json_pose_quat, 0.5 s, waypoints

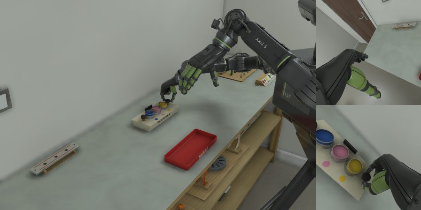R 397 -608 72, 0 -1 -100, 75 -66 0, 15, tips 15 26 124, 15 69 125, 7 44 68, -10 41 60, -22 40 55. L 534 45 451, 0 0 -100, -100 0 0, 96, tips 15 12 123, 21 -106 124, 4 -106 125, -13 -107 122, -28 -104 102. Base. Camera 964 928 885, -28 -84 -46, -95 31 0
{"right": {"position": [0.397, -0.608, 0.072], "rotation": [0.003, 0.910, 0.414, -0.004], "gripper": 0.015, "thumb": [0.015, 0.026, 0.124], "index": [0.015, 0.069, 0.125], "middle": [0.007, 0.044, 0.068], "ring": [-0.010, 0.041, 0.060], "little": [-0.022, 0.040, 0.055]}, "left": {"position": [0.534, 0.045, 0.451], "rotation": [0.000, 0.707, -0.707, -0.001], "gripper": 0.096, "thumb": [0.015, 0.012, 0.123], "index": [0.021, -0.106, 0.124], "middle": [0.004, -0.106, 0.125], "ring": [-0.013, -0.107, 0.122], "little": [-0.028, -0.104, 0.102]}, "base": [0.000, 0.000, 0.000]}

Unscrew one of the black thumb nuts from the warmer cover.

{"right": {"position": [0.397, -0.610, 0.071], "rotation": [0.005, 0.995, -0.101, -0.001], "gripper": 0.012, "thumb": [0.015, 0.028, 0.124], "index": [0.015, 0.065, 0.125], "middle": [0.007, 0.044, 0.074], "ring": [-0.010, 0.040, 0.066], "little": [-0.021, 0.039, 0.060]}, "left": {"position": [0.534, 0.044, 0.450]}}
